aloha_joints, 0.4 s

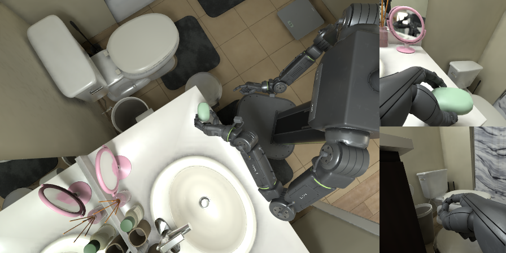R joints -16 24 -55 75 70 44 10, 282 -71 622, 50 65 -57, 86 -46 23, 0, tips 28 65 79, 24 92 101, 5 34 54, -8 32 50, -18 31 46. L joints 3 42 -29 133 3 -54 108, 473 125 936, 44 -70 -56, -85 -53 1, 45, tips 13 -12 104, 20 -68 105, 5 -70 105, -9 -36 47, -19 -35 43. Torso joints 736. Camera 510 276 1847, 1 -10 -99, -98 -20 1
[0.053, 0.732, -0.507, 2.314, 0.050, -0.951, 1.884, 0.56, 0.013, -0.012, 0.104, 0.020, -0.068, 0.105, 0.005, -0.070, 0.105, -0.009, -0.036, 0.047, -0.019, -0.035, 0.043, -0.272, 0.419, -0.965, 1.314, 1.230, 0.767, 0.170, 0.00, 0.028, 0.065, 0.079, 0.024, 0.092, 0.101, 0.005, 0.034, 0.054, -0.008, 0.032, 0.050, -0.018, 0.031, 0.046, 0.736]

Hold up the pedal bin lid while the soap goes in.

[-0.001, 0.503, -0.733, 2.316, -0.195, -0.965, 1.819, 0.37, 0.015, -0.030, 0.101, 0.019, -0.057, 0.104, 0.005, -0.063, 0.104, -0.009, -0.036, 0.046, -0.018, -0.035, 0.043, -0.274, 0.421, -0.963, 1.320, 1.233, 0.765, 0.166, 0.00, 0.028, 0.066, 0.080, 0.024, 0.093, 0.102, 0.005, 0.034, 0.054, -0.008, 0.032, 0.049, -0.018, 0.031, 0.046, 0.735]
